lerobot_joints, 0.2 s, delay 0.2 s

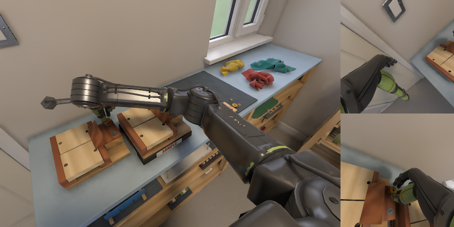R joints 77 11 -73 86 36 -96 76, 575 -3 107, 5 -2 -100, 98 -20 5, 22, tips 15 28 125, 24 64 126, 6 65 126, -10 40 66, -21 40 60. L joints 109 65 -73 102 83 -92 36, 479 332 317, 0 -1 -100, -100 0 0, 96, tips 15 12 123, 21 -106 124, 4 -106 125, -13 -107 122, -28 -104 102. Torso joints 344. Base. Camera 97 -33 518, 65 -33 -69, -45 -89 0
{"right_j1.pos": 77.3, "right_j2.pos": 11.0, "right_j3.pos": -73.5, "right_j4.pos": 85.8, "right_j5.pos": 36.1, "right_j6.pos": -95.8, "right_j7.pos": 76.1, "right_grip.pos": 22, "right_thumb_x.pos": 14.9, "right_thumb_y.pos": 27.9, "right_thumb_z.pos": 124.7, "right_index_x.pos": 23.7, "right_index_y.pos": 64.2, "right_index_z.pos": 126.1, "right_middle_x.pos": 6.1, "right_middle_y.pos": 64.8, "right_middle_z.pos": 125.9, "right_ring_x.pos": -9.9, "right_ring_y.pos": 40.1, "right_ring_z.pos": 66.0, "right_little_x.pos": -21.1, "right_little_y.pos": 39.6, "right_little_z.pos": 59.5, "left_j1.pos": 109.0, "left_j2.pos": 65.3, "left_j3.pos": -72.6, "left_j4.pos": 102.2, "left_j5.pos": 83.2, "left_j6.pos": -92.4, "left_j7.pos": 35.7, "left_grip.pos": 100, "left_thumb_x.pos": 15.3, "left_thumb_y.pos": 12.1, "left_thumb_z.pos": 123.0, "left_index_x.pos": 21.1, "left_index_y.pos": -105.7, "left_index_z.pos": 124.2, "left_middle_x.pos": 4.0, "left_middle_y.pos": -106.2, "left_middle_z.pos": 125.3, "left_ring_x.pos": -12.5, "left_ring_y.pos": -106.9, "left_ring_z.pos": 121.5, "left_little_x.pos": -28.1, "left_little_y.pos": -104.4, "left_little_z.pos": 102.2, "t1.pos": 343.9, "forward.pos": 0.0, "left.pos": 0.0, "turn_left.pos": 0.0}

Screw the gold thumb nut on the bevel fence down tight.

{"right_j1.pos": 77.1, "right_j2.pos": 23.2, "right_j3.pos": -71.7, "right_j4.pos": 87.3, "right_j5.pos": 60.6, "right_j6.pos": -66.0, "right_j7.pos": 25.4, "right_grip.pos": 1, "right_thumb_x.pos": 16.0, "right_thumb_y.pos": 42.0, "right_thumb_z.pos": 121.4, "right_index_x.pos": 22.6, "right_index_y.pos": 53.0, "right_index_z.pos": 123.8, "right_middle_x.pos": 6.1, "right_middle_y.pos": 53.7, "right_middle_z.pos": 123.7, "right_ring_x.pos": -9.9, "right_ring_y.pos": 40.0, "right_ring_z.pos": 65.0, "right_little_x.pos": -21.1, "right_little_y.pos": 39.5, "right_little_z.pos": 58.5, "left_j1.pos": 109.0, "left_j2.pos": 65.3, "left_j3.pos": -72.6, "left_j4.pos": 102.1, "left_j5.pos": 83.3, "left_j6.pos": -92.4, "left_j7.pos": 35.5, "left_grip.pos": 100, "left_thumb_x.pos": 14.9, "left_thumb_y.pos": 11.5, "left_thumb_z.pos": 123.1, "left_index_x.pos": 21.1, "left_index_y.pos": -105.7, "left_index_z.pos": 124.2, "left_middle_x.pos": 4.0, "left_middle_y.pos": -106.2, "left_middle_z.pos": 125.3, "left_ring_x.pos": -12.5, "left_ring_y.pos": -106.9, "left_ring_z.pos": 121.5, "left_little_x.pos": -28.1, "left_little_y.pos": -104.4, "left_little_z.pos": 102.2, "t1.pos": 343.4, "forward.pos": 0.0, "left.pos": -0.1, "turn_left.pos": 0.0}
